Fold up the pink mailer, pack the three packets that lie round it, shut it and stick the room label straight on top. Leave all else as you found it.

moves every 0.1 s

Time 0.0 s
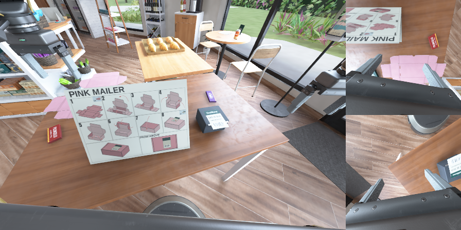C547 R616567315500600500400500506110e631484254 L407549338500600500400500506110e391478276

hold
R500499500 L500499500
R500495500e500495500 L500495500e500495500
R500490500e500490500 L500490500e500490500
R500484500e500484500 L500484500e499484500
R500480499e500480500 L500480499e500480500
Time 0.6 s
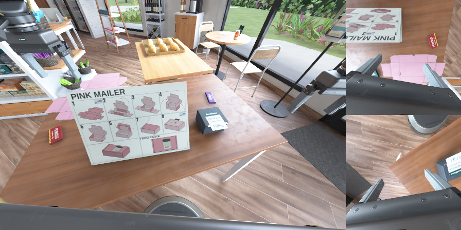C547 R616567315500600500400500506110e631484254 L407548338500600500400500506110e392478276

R500475500e499476499 L500476500e501476499
R500472500e498475499 L500472500e503474499
R500473500e498475499 L500472500e503475499
R500476499e499477499 L500475500e501477500
R500478499e500478500 L500478500e500478500
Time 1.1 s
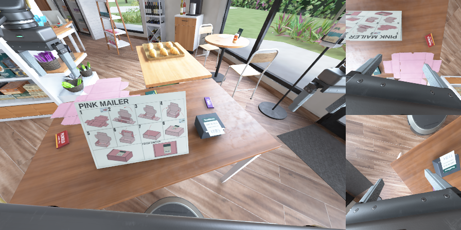C547 R616565315500600500400500506110e630484253 L407547338500600500400500506110e393477276

R500478500e500478500 L500478500e500478500
R500478500e500478501 L500479500e499478500
R500478500e500478501 L500478499e499478500
R500477500e500477500 L500476500e500477500
R500478500e500478500 L500477500e500477500
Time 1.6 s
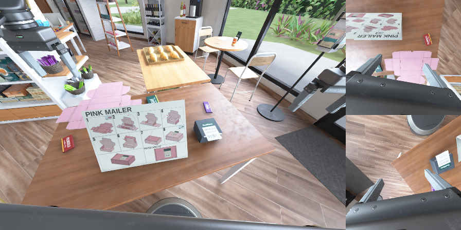C547 R616565315500600500400500506110e631484253 L407547338500600500400500506110e393477276

R500477500e500477500 L500477500e500477500
R500478500e501478500 L500478500e499478500
R500477500e500477500 L500477500e500478500
R500478500e500478500 L500479500e499478500
R500478500e500478500 L500478499e500478500
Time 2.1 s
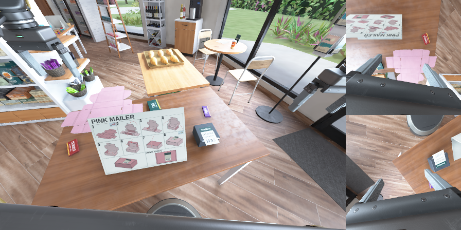C547 R616565315500600500400500506110e630484253 L408547338500600500400500506110e393477276

R500478500e500478500 L500478499e500478500
R500478500e500478500 L500478500e500478500
R500478500e500478500 L500479500e500478500
R500479499e501479500 L500479500e500478500
R500478499e500478500 L500477500e500478500
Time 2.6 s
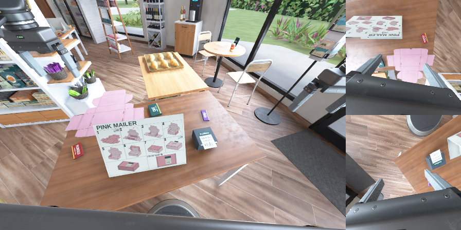C547 R616565315500600500400500506110e631484254 L407547338500600500400500506110e393477276

R500477500e500477500 L500477500e500478500
R500478500e500478500 L500478500e500478500
R500480500e501479501 L499480500e499479500
R500484500e502481502 L500483500e496481501
R500488500e502485502 L500489500e496486501
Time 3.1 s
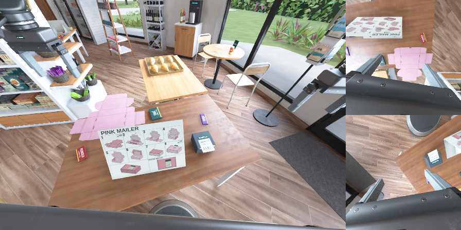C547 R616566315500600500400500506110e631484254 L407548338500600500400500506110e392478276

L500495500
hold
hold
hold
hold
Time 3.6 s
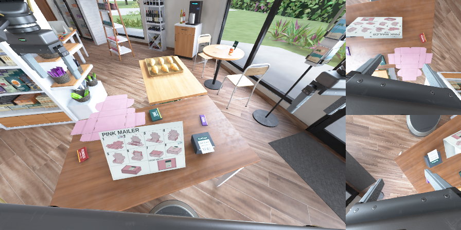C547 R616567315500600500400500506110e631485254 L407549338500600500400500506110e392478276

B500500502
B500500514
B500500532
R498499501 L498500499 B500500550
B500500557
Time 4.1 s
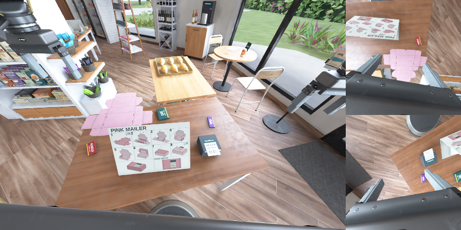C547 R616567315500600500400500506110e631485251 L407548338500600500400500506110e392478278

R496498501 B500500556
L498500499 B500500545
B500500527
R504501498 L504498499
L505498501
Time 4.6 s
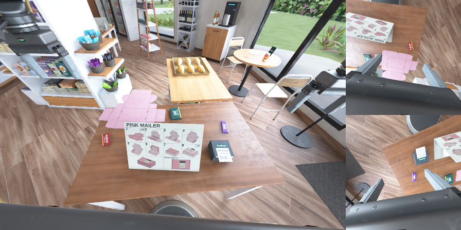C547 R616567315501600500400501506110e631484254 L407549338500600500400500506110e392478276

L504499501
hold
R498499500
hold
hold
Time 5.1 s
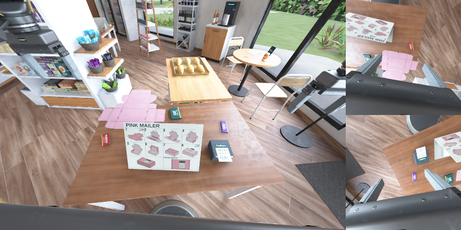C547 R616567315500600500400500506110e632484254 L408549338500600500400500506110e392478276

hold
hold
hold
R490501484508493513500 L500501482506506493500
R479501469516485527494 L500502464513512487500
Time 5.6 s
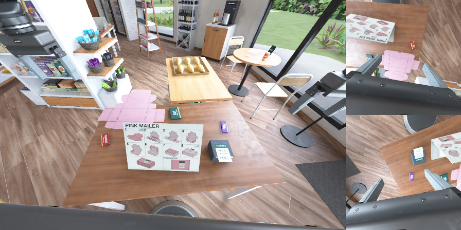C547 R614568310490599505401490500110e635486248 L407549333506600504401505511110e388478271

R469501459520481534500 L501502450517515483500e425537431
R465500460520482532500 L503500448516514484500e439541434
R464503474519482527500 L503505457513515486500e452543446
R464506490518483522500 L502511470509516490500
R463506499518484518493e517613518 L499514477507516492495
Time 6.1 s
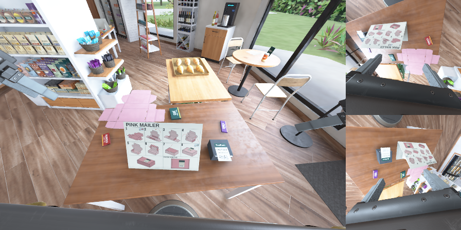C547 R597569299441577526421453461098e661534227 L408552314532592522411521539110e358499245

R460505501521483518500e503610525 L496517474507517492500e473547472
R459504500524482519500e493591515 L495520468508518492500e473558474
R463504498522484517500e491561499 L496521468508518493500
R472503499518488512500e492539496 L497519478506514496500
R480502504514491508500e494524498 L497516490504511498500e489541507
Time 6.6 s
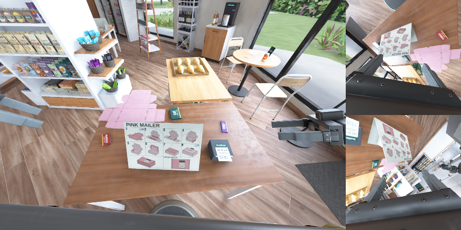C547 R580570299418548529448456427097e660573233 L407561302548585523427523565105e346528237

R484503507512493506500 L497516497503509499500e494529504
R485503507511493506500 L498516496503508500500e496521496
R485502503511493506500 L497515493504508500500e500505483
R480502504516490508494 L495520492506511499500e502493468
R469503508525485511500 L492532496509517499500e504487466
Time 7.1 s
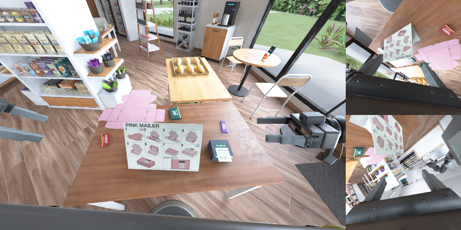C547 R571572302409531525465470411091e656584234 L405570299553582521440518578105e344536232

R459506514533481513500e474548531 L490543504511522500500e503492479
R456508519537480512500e468549541 L489548512513524502500e500500497
R456509521538480511493 L488549518514524505495
R458509520539480509500 L488547521514524507500
R459510518539480508500 L488544521514523509500
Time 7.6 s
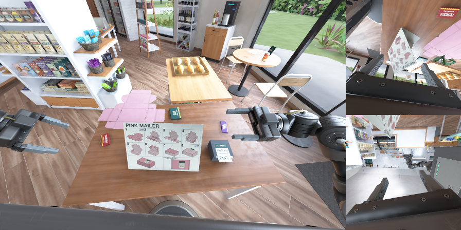C547 R549576310400504501500529404084e642604254 L400593305556581516478496597100e344536231

R461512518540480506500 L489543523514523510500
R461514519540480504494 L489543525513523512500
R462514521540481502500 L489543528511522513500
R462515522540480502500 L488542530511521515500
R462516522540479501500e473454564 L488542531511521516500
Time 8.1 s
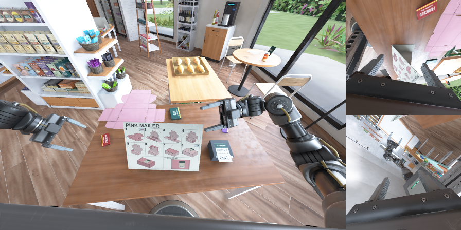C547 R530583320406507467524583450078e626599285 L394615318544589514519475595100e344549248

R464517521539479500494e472443561 L488540531510521517495
R465517521539479500500e469433557 L489540531509521518500
R466519522539477499500e456429554 L489539532508520519490e512522539
R466521523538475497500e442424551 L488539533508520520500e512513537
R466522524536473495493 L487537535508520520500e514510534
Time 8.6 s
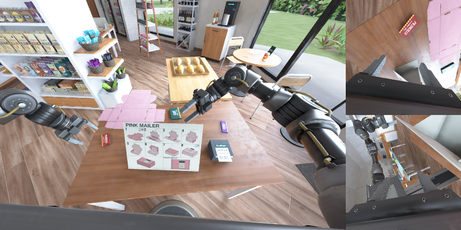C547 R512592331424537446530593521066e606567313 L388635334521597516559475577090e349562267

R466522524535472494500 L487537535507520520500e517513536
R466523524535471494495 L487536535506520520500e519516535
R467525524534471494500 L488535535505520520500e520516533
R471523522531473495500 L490531533504518519500e520517529
R477519517525478496500 L492524527504514516500
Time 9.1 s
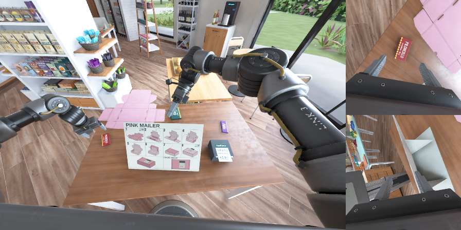C547 R498602342453571447515565574060e562537322 L383651350498598520585491552090e359570284

R484514511518484497500 L495516519503510511500
R491510505511490498500 L498509511502506507500
R495506502506495499500 L500504507
hold
hold
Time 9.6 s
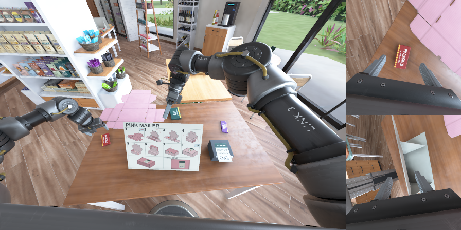C547 R493606346464582454503550587060e550533320 L382656356489597523590500543090e362573288

hold
R495512493500500500492 L500517500
R490523486500500500485 L501534500
R486530483 L501546500500500501500
R487528485499500501495 L500544502
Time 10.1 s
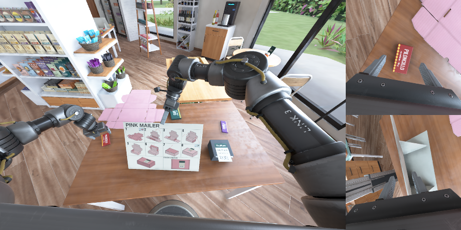C547 R489615341464581454503550587040e552539321 L382669356488597523590501544090e364578289

R489523487 L500537501
R493517489 L501527500
R495510493 L501516500
R498506496 L501509499
R499503498
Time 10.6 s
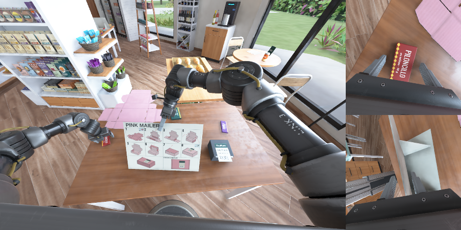C547 R486622337464581454503551586040e552545322 L382680356488597523590501544090e368585290

hold
hold
R501499500500500500460 L500499500500500500460
L500499500500500500460
L500500500500500500460
R500500500 L500500500500500500460
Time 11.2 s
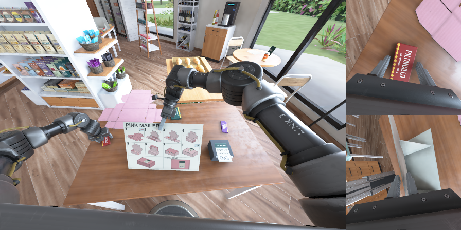C547 R486622337464581454503551586018e552545322 L382680356488597523590501544070e368585290

L500500500500500500460
L500499500500500500460
R500499500 L500498500500500500490
R500494500 L500494500500500500490
R500486500 L500487500501500500490
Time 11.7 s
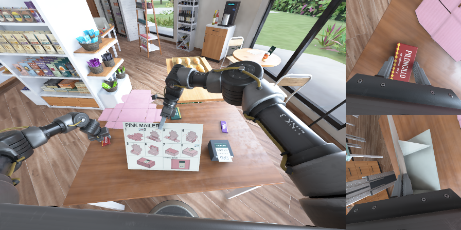C547 R486622337464581454503550586003e552545322 L382679356488597523590501543052e368584289

R501473499 L500476500
R501466499 L501469499500500500500
R501473499 L501476499
hold
hold
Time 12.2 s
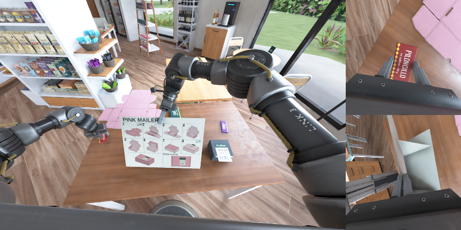C547 R486611337464581454503550586003e554538322 L382669356488596524590500544052e365580289

hold
hold
R511480499499505500500 L501499479
R523463500499510500500 L503498458
R538458502500513500500 L503498445
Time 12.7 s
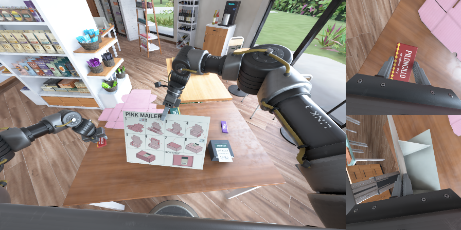C547 R492602338460581457511550586003e562534321 L383670346488596524590500544052e362579283

R546467501500513500500 L504497446
R552474504499513500500 L503500446
R552479506499513501500 L503501447
R552483506499513500500 L502503447
R553486505499513500500 L502502447
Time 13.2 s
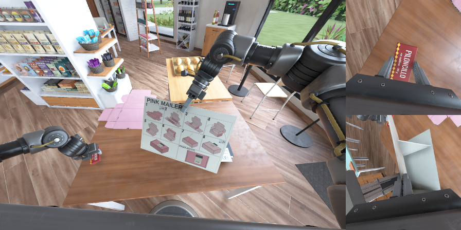C547 R517591340452581468530550581003e592531317 L383670320488596524590500544052e352574267

R555487504499513500500 L503503446
R556489505499514500500 L503504447
R556491505499513500500 L503507448500499499500
R556493505499513500500e547498473 L502511452
R555494504500513500500e543498472 L501517469
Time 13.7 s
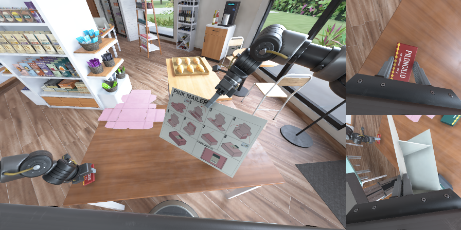C547 R542587343446581478546550573003e617530307 L384673296488596524590500545052e346568254

R555495503500513500500e540500471 L500521487
R556497503499513500500e537502471 L500518498
R556499503499513500500e535500469 L500511501500500500523
R556500501499514500500e532498468 L500504500
R556501499500514500500
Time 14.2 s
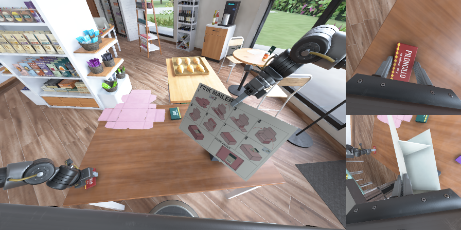C547 R570587344443581492562550560003e636530291 L385680293488597523590500545058e347571253

R556501498500513500500e526500469
R556502499500513500500e523499470
R556504499499513500500e521501471
R555506498499513500500e519504473 L500497501500501500494
R555507497499513500500e517507475 L503479504499503500500
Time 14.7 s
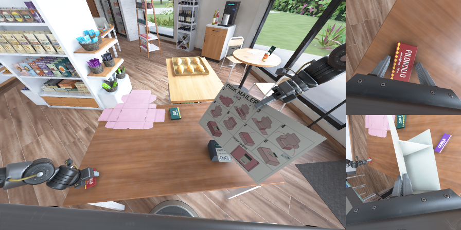C547 R598589343442582505575550544003e647531277 L385680293489597523590500544069e347571254

R555508496500513501500e516507475 L506459509499505499492
R556510495500513501500e514506476 L513451518499506499500
R556511494499514500500e512503477 L519455526499506499494
R554513494499514500500e510504480 L524463534499506499500
R553515495500513500500e509507483 L525471540499506499494e512509538
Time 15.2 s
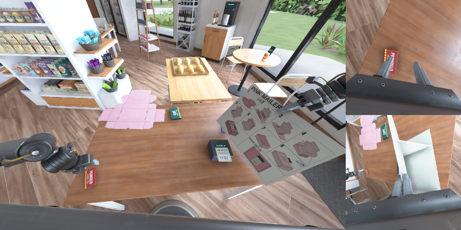C547 R628595341445581520583550524003e653534266 L393658305493597523594498534050e347567259

R552519494500513500500e508510485 L528478544499506499500
R550523493499513500500 L531482546499507499493
R544531493499513500500 L533487545498507499500e523503551
R536538494499513500500 L533491546499506499494e525493552
R521541496499509500500 L531493547499506499500e527487550
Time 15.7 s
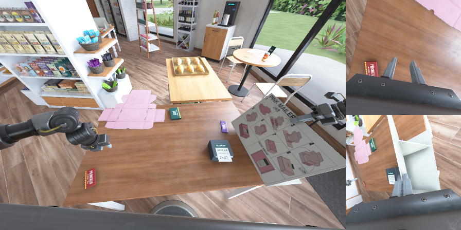C547 R650610338452582532587550504003e657541259 L408651328498598522597497524036e357569282

R508538498 L532496546499506499494e529487547
R499528499 L532497547499506499500e532491544
R498518500 L532499547500507499493e532497538
R498508500 L532501546500507498500
R498504499501500501540 L532502546500506498494
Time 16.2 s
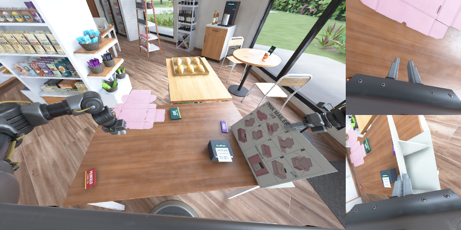C547 R651621337452582532587549503003e657546259 L423650349502598521599495513023e373566303

R499501499501500501540 L532502546499506498500
R500500499500500501537 L532503546499506499493
L532504547500506499500
L533505547500506499497
L532506546500507499500
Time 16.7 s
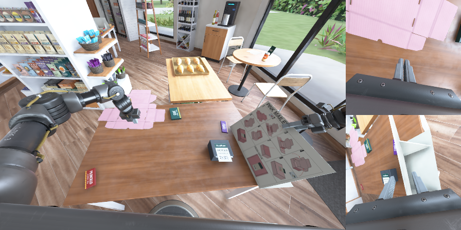C547 R651621337451581532586550503045e658547259 L441652375507598518600493502004e394568318

L531506544500506499495
L525505537500505499500
L519504528500504499500
L511503517
L506502510501501500500
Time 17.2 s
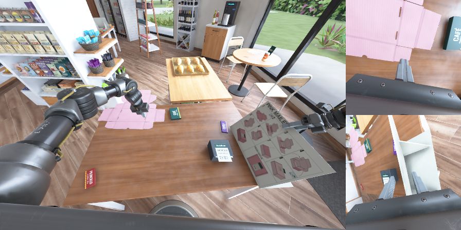C547 R651622337451581532586550503045e657547259 L451655389509598516599491495000e417568327

L502500505
hold
hold
hold
R509485494
R517470488
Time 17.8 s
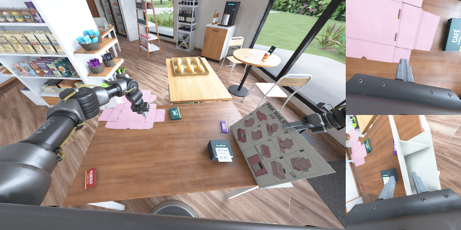C547 R652620337451581532586550503045e658546258 L452655390509598517599491495000e418568327

R523461485
R518462486
R496468496499500498500
R470477507498500496493
R451490514498500495500
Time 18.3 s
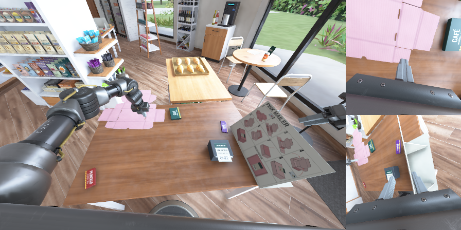C547 R655605333453582532587549503045e658540255 L452655390509598517599492495000e418568327

R446499517498500495500
R445507517498500496500e497498509
R445512518498500496493
R446516517498500496500
R447517517499500496500
